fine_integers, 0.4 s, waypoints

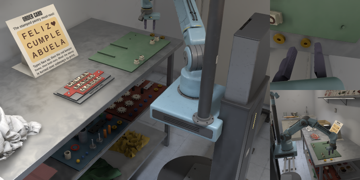R 552 -372 915, 0 1 -100, 92 40 0, 38. Base. Camera -457 1304 1739, 46 -70 -55, -84 -54 -1
55203,-37175,91543,-17236,-26177,-158,3809,0,0,0

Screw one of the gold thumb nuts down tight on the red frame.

55274,-39849,89577,-17095,-26347,-234,3808,-3,7,0
